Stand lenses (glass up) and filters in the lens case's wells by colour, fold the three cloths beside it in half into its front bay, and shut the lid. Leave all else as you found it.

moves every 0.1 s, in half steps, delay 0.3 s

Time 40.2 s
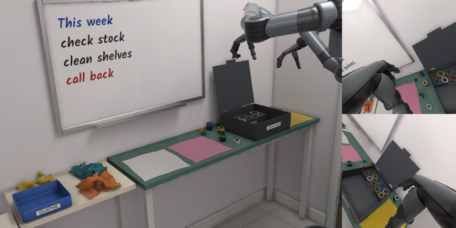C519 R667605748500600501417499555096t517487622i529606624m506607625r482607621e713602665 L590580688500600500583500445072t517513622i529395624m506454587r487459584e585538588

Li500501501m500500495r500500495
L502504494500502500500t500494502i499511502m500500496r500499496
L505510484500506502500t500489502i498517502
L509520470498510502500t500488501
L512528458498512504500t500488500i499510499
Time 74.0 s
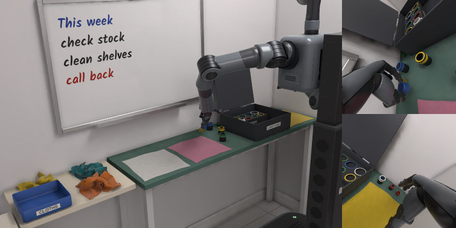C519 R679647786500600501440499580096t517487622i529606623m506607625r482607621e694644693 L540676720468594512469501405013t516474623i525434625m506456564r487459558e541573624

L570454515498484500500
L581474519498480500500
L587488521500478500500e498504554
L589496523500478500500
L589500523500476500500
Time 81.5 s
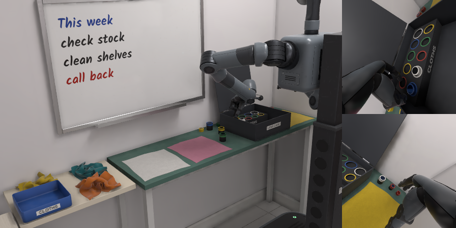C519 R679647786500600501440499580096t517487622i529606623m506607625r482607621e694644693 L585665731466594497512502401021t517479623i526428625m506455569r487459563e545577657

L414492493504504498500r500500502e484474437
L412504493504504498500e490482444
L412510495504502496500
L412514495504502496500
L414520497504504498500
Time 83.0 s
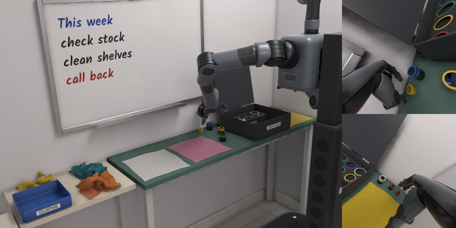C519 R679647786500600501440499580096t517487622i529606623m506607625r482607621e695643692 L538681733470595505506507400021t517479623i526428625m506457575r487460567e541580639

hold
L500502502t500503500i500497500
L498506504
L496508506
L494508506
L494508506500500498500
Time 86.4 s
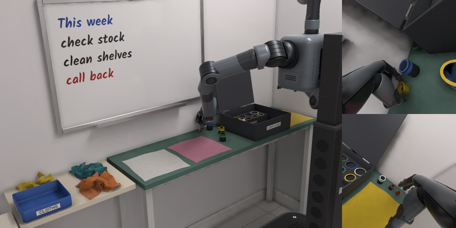C519 R679647786500600501440499580096t517487622i529606623m506607625r482607621e695643692 L536691736470595505507507401015t517477623i525434626m506457575r487460567e544589642

Lt502487498i499512497m500500497r500500497
Lm500500497r500500497
Lt503488498m500500497
Li499512496m500500497r500500497
hold
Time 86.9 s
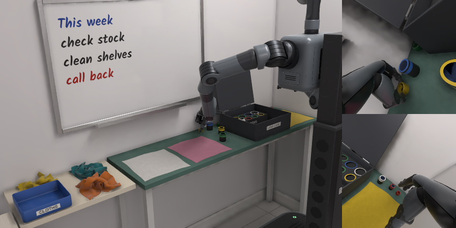C519 R679647786500600501440499580096t517487622i529606623m506607625r482607621e695643692 L536691736470595505507507401013t516475623i525435625m506456571r487459563e544589642

L502490496m500500497r500500497
L506478492
L508462488m500500497r500499498
L511448484e486450488
L515432481
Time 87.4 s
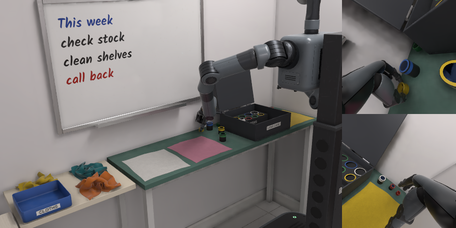C519 R679647786500600501440499580096t517487622i529606623m506607625r482607621e695643692 L537688735470595505507508401013t516476624i525436625m506456566r487459558e543588641

L519420477m500499499r500499499
L525416477
L535418481498498500500
L550430492498494500500
L566444504498488500500e501462518
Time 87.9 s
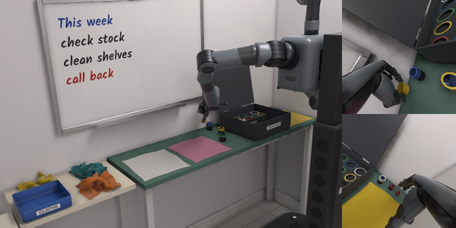C519 R679647786500600501440499580096t517487622i529606623m506607625r482607621e694644693 L542668729470595505507508401014t516476624i525436625m506455564r487458557e540572634

L577462519498486500500
L583480529498484500500
L587494533498484500500
L587498535500482500500
L587500535500482500500e519528585
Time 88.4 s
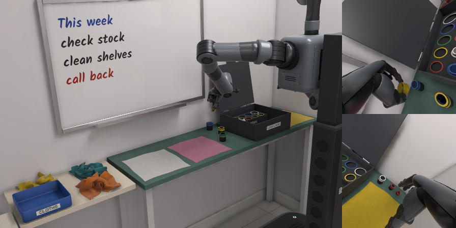C519 R679647786500600501440499580096t517487622i529606623m506607625r482607621e694644693 L561657733470595501519507402014t516476624i525436625m506455564r486458557e541565639

L587500535500484502500e527522589
L585498535500484502500e535524589
L587498535500482500500e543530588
L587500535500482500500t504488497i499511497e547530582
L585500535500484500500e553530578
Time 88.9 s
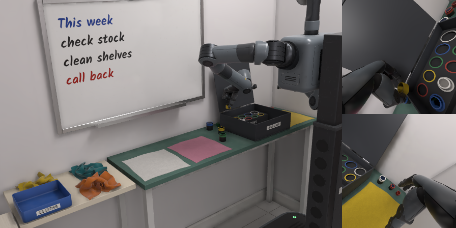C519 R679647786500600501440499580096t517487622i529606623m506607625r482607621e694644693 L582657741470595497533507406014t516476624i525436625m506455564r486458557e547572662

L585500535500484500500e559532572
L587500535500482500500e566532568
L585500535500482500500e572530565
L585500535500484500500e578530559
L585502535502484500500e582528553
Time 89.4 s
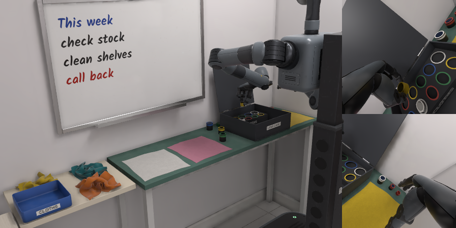C519 R679647786500600501440499580096t517487622i529606623m506607625r482607621e694644693 L605657751471595492548507413014t517475623i525435625m506455564r486458557e562581683

L583510535502484500500e588528547
L575526535500486500500e589532537
L563546532500488500500e585534525
L537558521500492500500e564534512
L514560512e538528501
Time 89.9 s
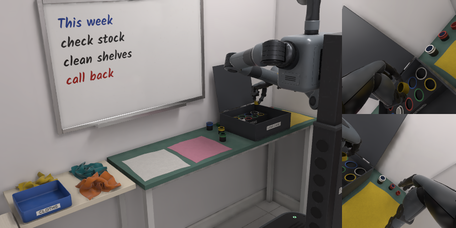C519 R679647786500600501440499580096t517487622i529606623m506607625r482607621e694644693 L627660760473595487561507421014t517475623i525435625m506455564r486458557e585589696

L500550506
L498538504e512526492
L498522502e502522490
hold
L498500500502500500500
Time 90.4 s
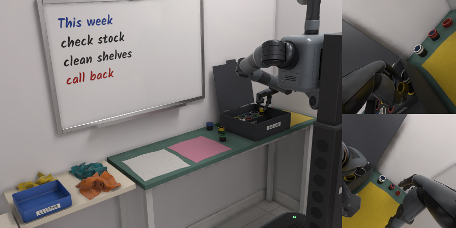C519 R679647786500600501440499580096t517487622i529606623m506607625r482607621e694644693 L632674764473595486564507424014t517475623i525435625m506455564r486458557e596597697

hold
L500500500
L500502502
L500504504
L500504506
L500504506
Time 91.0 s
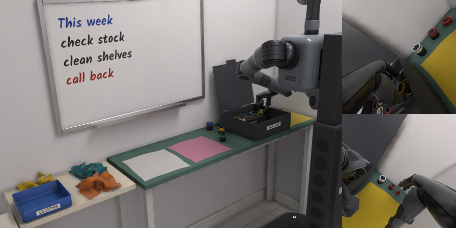C519 R679647786500600501440499580096t517487622i529606623m506607625r482607621e694644693 L632675764473595487564508424014t517475623i525435625m506455564r486458557e596598697

L500506504
L500506502
L500504500
L500504500
L500504500
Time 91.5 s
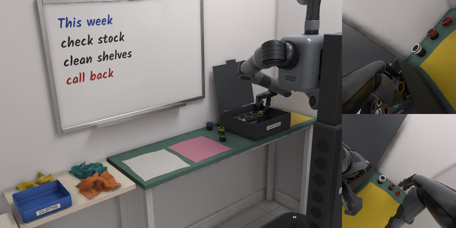C519 R679647786500600501440499580096t517487622i529606623m506607625r482607621e694644693 L632677766473595486564507424014t517475623i525435625m506455564r486458557e598599697

L500504500
L500504500
L500504498
L500504498
L500504500
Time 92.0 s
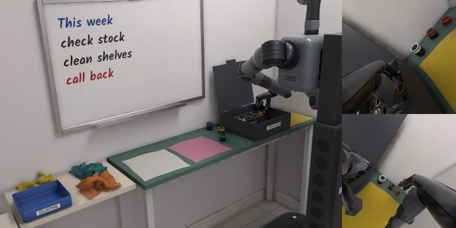C519 R679647786500600501440499580096t517487622i529606623m506607625r482607621e694644693 L632678766473595487564508424014t517475623i525435625m506455564r486458557e598599696

hold
hold
Lt501490498i499510497
Lt501496499i500504499
Lt500501500i500499500
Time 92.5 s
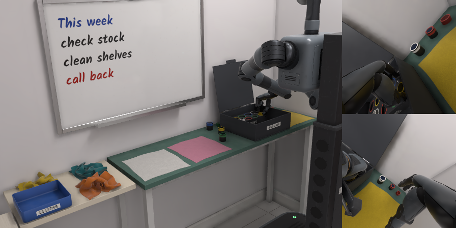C519 R679647786500600501440499580096t517487622i529606623m506607625r482607621e694644693 L632679766473595487564508424014t517475623i525435625m506455564r486458557e598600696

Li500499500
Lt500502500i500498500
Lt500502500i500498500
Lt500504500i500496500
Lt500503500i500495500m500500502r500501502
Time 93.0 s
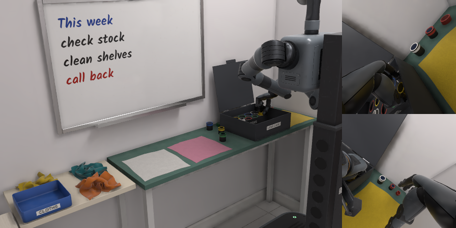C519 R679647786500600501440499580096t517487622i529606623m506607625r482607621e694644693 L632679766473595487564508424017t517477623i525433625m506455564r486458557e598600696

Lt501500500i500497500m500500506r500501505
Lt500499500r500501505
Lm500500506r500501506
Lm500500505r500501505
Lm500501505
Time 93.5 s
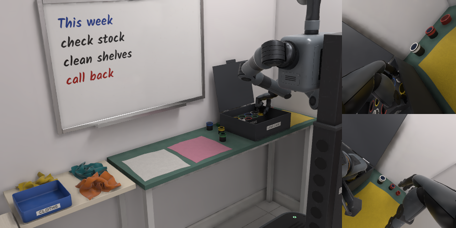C519 R679647786500600501440499580096t517487622i529606623m506607625r482607621e694644693 L632679766473595487564508424021t517479623i526428625m506456569r487459561e598600696

Lr500500502
Lr500500501
Lr500500501
hold
hold
L500502498
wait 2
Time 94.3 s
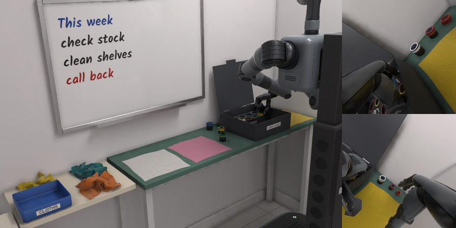C519 R679647786500600501440499580096t517487622i529606623m506607625r482607621e694644693 L632679766473595487564508424020t517479623i526428625m506457575r487460567e598600696

hold
L500486500
L500472500
L498458498
L496446496e476472505
L488434492e466466505
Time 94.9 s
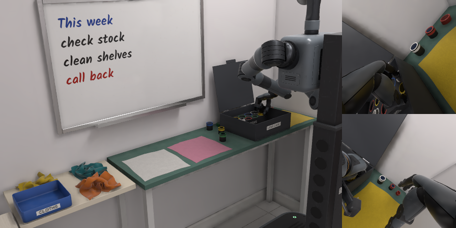C519 R679647786500600501440499580096t517487622i529606623m506607625r482607621e694644693 L632676765473595487564508424020t517479623i526428625m506457575r487460567e597599696

L477430485500502502500e452464498
L457444470
L439464460498502502500
L430484453498502502500
L426496453500504504500e429480463
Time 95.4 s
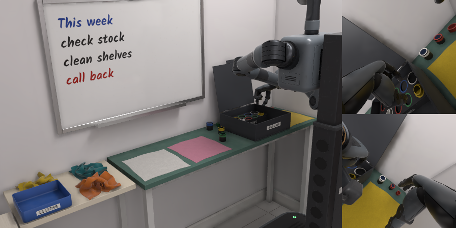C519 R679647787500600501440499580096t517487622i529606623m506607625r482607621e694644693 L627660762472595488563508423020t517479623i526428625m506457575r487460567e586591696

L426502451
L428500453500502504500
L428502451498504504500
L428502451e442478448
L428502451500502502500e446474446
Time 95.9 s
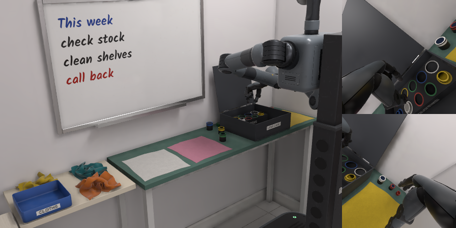C519 R679647786500600501440499580096t517487622i529606623m506607625r482607621e694644693 L608658749470595489561510421020t517479623i526428625m506457575r487460567e566587685

L428502453500504504500
L428502453
L428500453500504502500
L428502451500504502500e460474431
L428504451500502504500e468470437
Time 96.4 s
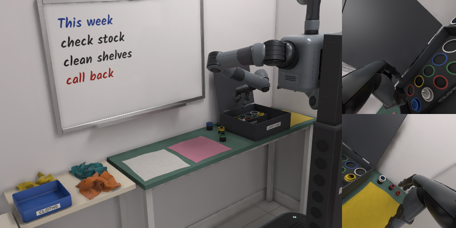C519 R679647786500600501440499580096t517487622i529606623m506607625r482607621e694644693 L588658736467594489557511419020t517479623i526428625m506457575r487460567e552581669

L430508453500502504500
L432516455500504502500
L443540464
L461560475500502502500e497518478
L480564489e504528502
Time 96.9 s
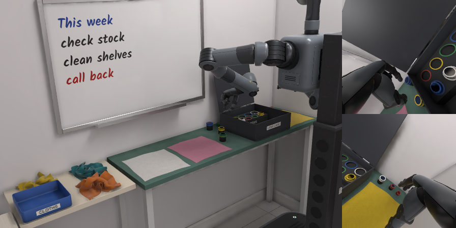C519 R679647786500600501440499580096t517487622i529606623m506607625r482607621e694644693 L570659724464593490555513417020t517479623i526428625m506457575r487460567e543575650

L496558500e507530514
L502546502
L502532502
L502518498
hold
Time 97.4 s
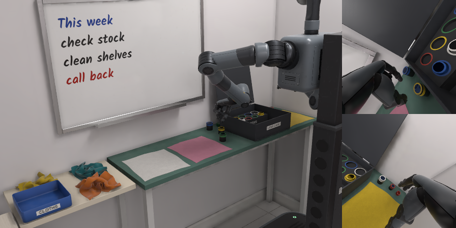C519 R679647787500600501440499580096t517487622i529606623m506607625r482607621e694644693 L563674720463592491553513416020t517479623i526428625m506457575r487460567e544581650

hold
hold
L500500502t500505500i500495499
L502504504t500506500i501494499
L504508504
L506510502i500497500
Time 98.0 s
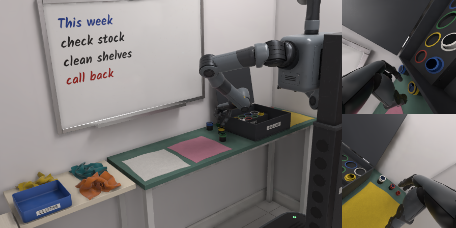C519 R679647786500600501440499580096t517487622i529606623m506607625r482607621e694644693 L563677720463593491553513416021t517480623i526428625m506457575r487460567e544583650

L506510502
L504508504
L502510504
L502510502498500500500
L502510500
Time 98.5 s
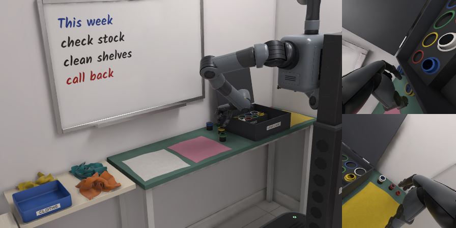C519 R679647786500600501440499580096t517487622i529606623m506607625r482607621e694644693 L565680721463592491553513416029t517485623i526422625m506457575r487460567e545585652

L500510500
L500512500
L502512500
L502512500
L500512500
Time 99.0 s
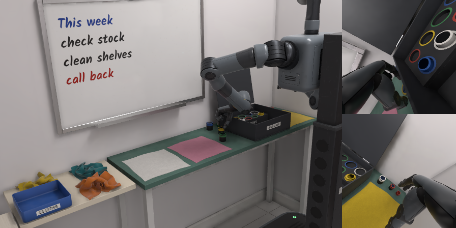C519 R679647786500600501440499580096t517487622i529606623m506607625r482607621e694644693 L565683721463592490553512416029t517485623i526422625m506457575r487460567e546587653

L500510500e502500506
L500510500
L500510502
hold
L500502500
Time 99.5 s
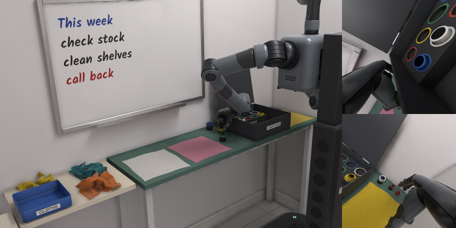C519 R679647786500600501440499580096t517487622i529606623m506607625r482607621e694644693 L565686722463592490553512416029t517485623i526422625m506457575r487460567e546589654

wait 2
Lt500497500i500502500
Lt500494500i499505500
hold
Lt500496500i500504500
Lt500497500i500504500
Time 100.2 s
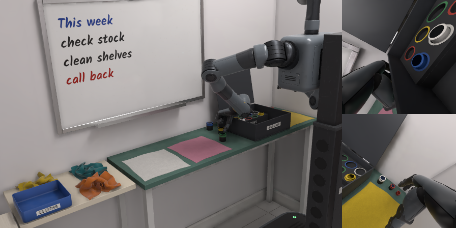C519 R679647786500600501440499580096t517487622i529606623m506607625r482607621e694644693 L565687722463592490553512416024t517481623i526425625m506457575r487460567e547589654

Lt500497500i500504500
Lt500497500i500504500
Lt500501500i500499500
Lt501495499i500504499m500500499r500500499
Lt501490498i499509498m500500497r500500497
Lt501485497i499514497
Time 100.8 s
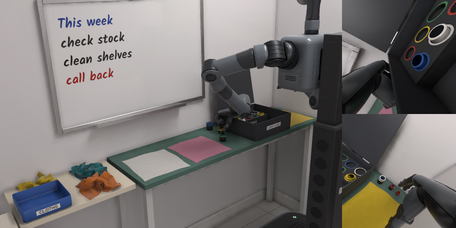C519 R679647786500600501440499580096t517487622i529606623m506607625r482607621e694644693 L565687722463592490553512416019t517478623i526430625m506457574r487460566e547589654

Lt501487497m500500497r500500497
Lt502486497i499513496m500500497r500500497
Lm500500497r500500497
Li499514496m500500497r500500497
L500498500i499513497m500500497r500500497
L500488500
L500476498m500500497r500499498
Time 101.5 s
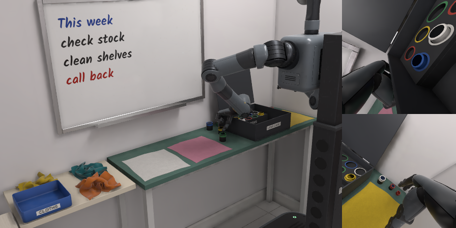C519 R679647786500600501440499580096t517487622i529606623m506607625r482607621e694644693 L565687722463592490553512416017t516477623i526431624m506456569r487460561e547589654

L500460496
L500448496
L500432496m500499498r500499498e487456486
L500422496e487448486
L508422502500508500500e489450484
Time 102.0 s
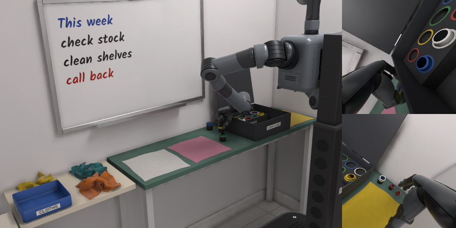C519 R679647786500600501440499580096t517487622i529606623m506607625r482607621e694644693 L565679721463592490553512416017t516477623i526431625m506456565r487459558e545585651

L520428511500518500500e491458482
L527444517500526500500e496464494
L529464521500528500500
L529478523500528500500
L531486523500530500500
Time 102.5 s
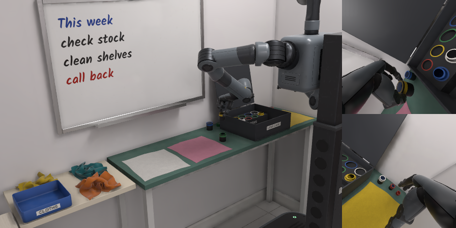C519 R679647786500600501440499580096t517487622i529606623m506607625r482607621e694644693 L569660723463593495543513411017t516477623i526431625m506455564r487458556e542572648

L531492523500530500500
L531494525500530500500
L531496525500530500500
L531498525500528500500e503492514
L529500523500528500500e501492516
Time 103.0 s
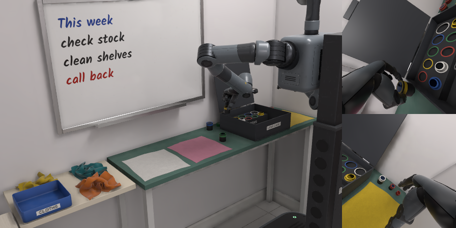C519 R679647786500600501440499580096t517487622i529606623m506607625r482607621e694644693 L576657729462592504520512403017t516477623i526431625m506455564r487458556e542570649

L529500525500530500500e502496512
L529502525500530498500e504496510
L529504525502530498500e502498512
L531506525500528500500
L529508527500528500500
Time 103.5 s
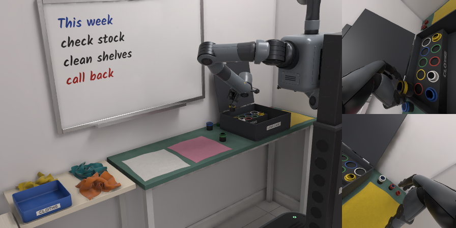C519 R679647786500600501440499580096t517487622i529606623m506607625r482607621e695644693 L585657737465592514490512401017t516477623i526431625m506455564r487458556e543568653

L527518529500530500500
L523530529500528498500
L511540526500518498500
L497546520t504486497i499514496r500499500e508538512
L494542512502502500500e506530508
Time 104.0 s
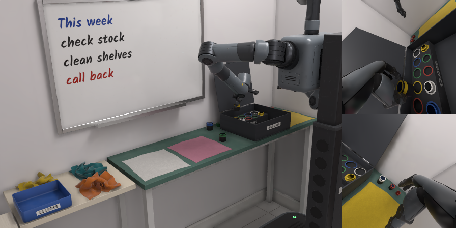C519 R679647786500600501440499580096t517487622i529606623m506607625r482607621e694644693 L592660744469592522466511407017t516477623i526431625m506455564r487458556e545571658

L494532506
L498518502
hold
L500498500
hold
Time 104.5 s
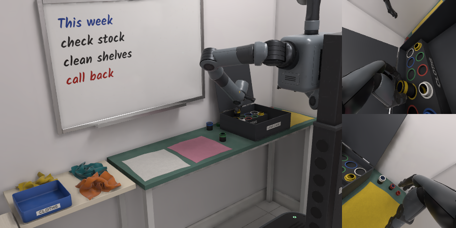C519 R679647786500600501440499580096t517487622i529606623m506607625r482607621e695644693 L592671748471592525461512409018t517477623i526431625m506455564r486457556e546578660

hold
L498500504
L496504506
L496506506
L496504506
L494504508
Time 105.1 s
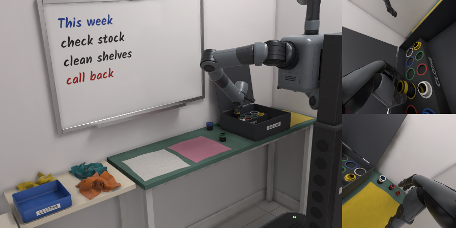C519 R679647786500600501440499580096t517487622i529606623m506607625r482607621e694644693 L591671749471592525461512409018t517477623i526431625m506455564r486457556e547578660

L494504506
L496504504
L500504502
L500504500
hold
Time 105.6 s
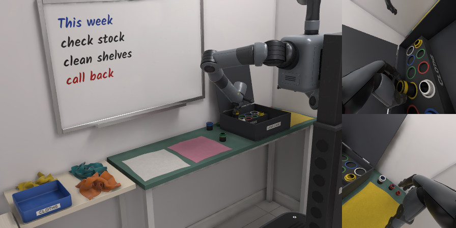C519 R679647786500600501440499580096t517487622i529606623m506607625r482607621e694644693 L590672751471592525461512409018t517477623i526431625m506455564r486457556e547579661

L500502500
L500504500
L500504500t502486497
L500504500
hold
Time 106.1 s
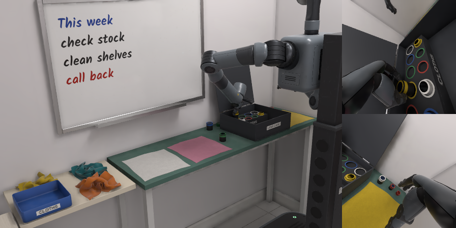C519 R679647786500600501440499580096t517487622i529606623m506607625r482607621e694644693 L590673751471592525461512409018t517477623i526431625m506455564r486457556e547580661

L502504500
L502504500
L500504500
L500504498
hold
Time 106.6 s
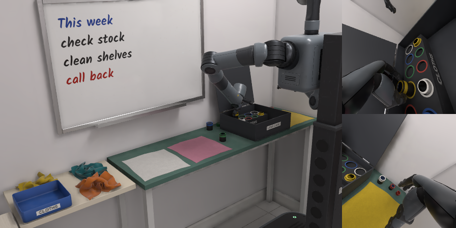C519 R679647786500600501440499580096t517487622i529606623m506607625r482607621e694644693 L590675751471592525461512409018t517477623i526431625m506455564r486457556e547581661

L500502500
hold
hold
hold
Lt501492499i499508499
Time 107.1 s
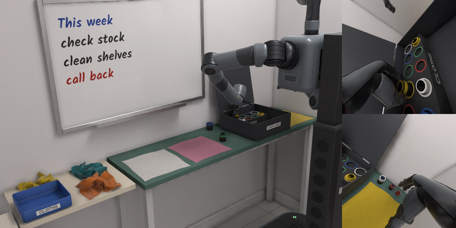C519 R679647786500600501440499580096t517487622i529606623m506607625r482607621e694644693 L590676751471592525461512409018t517477623i526431625m506455564r486457556e547582661

Lt500499500i500501500
Lt500501500i500499500
Lt500501500i500499500
Lt500502500i500498500
Lt500503500i500498500
Li500497500
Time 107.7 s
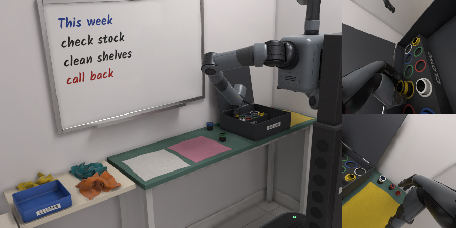C519 R679647786500600501440499580096t517487622i529606623m506607625r482607621e694644693 L590676751471592525461512409020t516479623i526429625m506455564r486457556e547582661

Lm500501503r500501502
Lm500500506r500501505
Li500499500m500500506r500501505
Lm500500506r500501505
Lm500500505r500501505
Lm500500504r500501505
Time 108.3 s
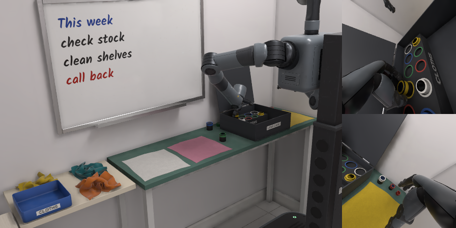C519 R679647786500600501440499580096t517487622i529606623m506607625r482607621e694644693 L590676751471592525461512409024t516482623i526426625m506456568r487458559e547582661

Lm500500503
hold
L500494500
L500482498
L502466498
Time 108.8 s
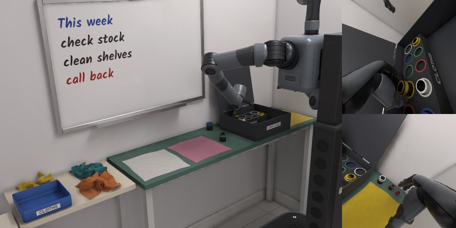C519 R679647786500600501440499580096t517487622i529606623m506607625r482607621e694644693 L590676751471592525461512409025t516482623i526425625m506456575r487459566e547582661

L502452498e494458500
L496442490e490444492
L489436470500498500500
L480444449500496500500
L470466433500496500500
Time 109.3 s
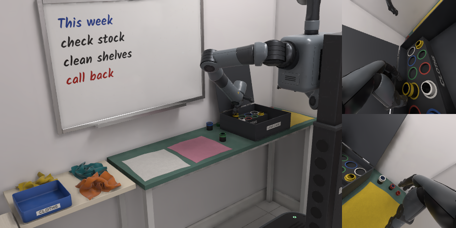C519 R679647786500600501440499580096t517487622i529606623m506607625r482607621e695644693 L590667751471592525461512409025t516482623i526425625m506456575r487459566e546573660

L463488423500494502500
L461500419502494502500e485490415
L461504419502494500500
L461504421500494500500
L461504421500492502500
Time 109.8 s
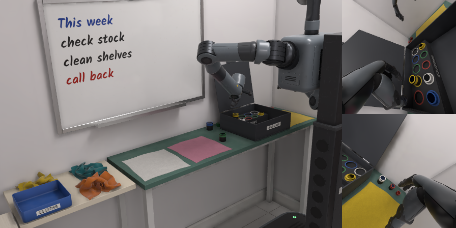C519 R679647786500600501440499580096t517487622i529606623m506607625r482607621e694644693 L583657734469592524465513407025t516482623i526425625m506456575r487459566e541566640

L463504419500492502500
L463508419500494500500
L461514423502494500500e519482423
L462528431502494502500
L468550443
